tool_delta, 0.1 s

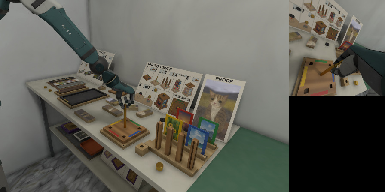R -71 381 770, -1 100 7, 97 0 24, 2, tips 14 34 125, 17 57 125, 7 44 71. Base. Camera 535, 2 39 92, 100 -5 0

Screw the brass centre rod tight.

R500500500500500500506t503495499i498505500m500500500 B500500500
